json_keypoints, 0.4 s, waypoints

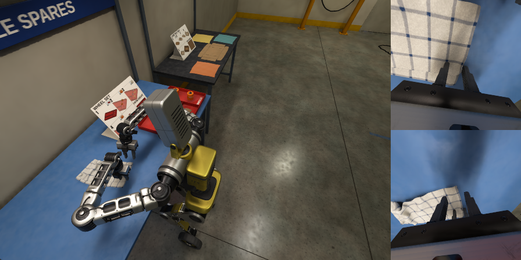R 391 35 68, -4 22 -98, -97 -26 -2, 40. L 368 153 15, 0 0 -100, -96 -26 0, 31. Base. Camera -219 475 1005, 25 -63 -74, -93 -37 0
{"right": {"points": [395.9, 9.1, 184.9, 419.8, 42.9, 68.4, 362.0, 27.3, 67.4]}, "left": {"points": [368.2, 152.9, 135.4, 343.5, 146.4, 15.4, 393.1, 159.9, 15.4]}, "base": [0.0, 0.0, 0.000]}

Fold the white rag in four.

{"right": {"points": [396.2, 8.8, 184.9, 420.0, 42.6, 68.4, 362.2, 27.1, 67.4]}, "left": {"points": [372.0, 153.7, 135.4, 349.5, 147.8, 15.4, 394.9, 160.1, 15.5]}, "base": [-0.2, 0.0, 0.000]}
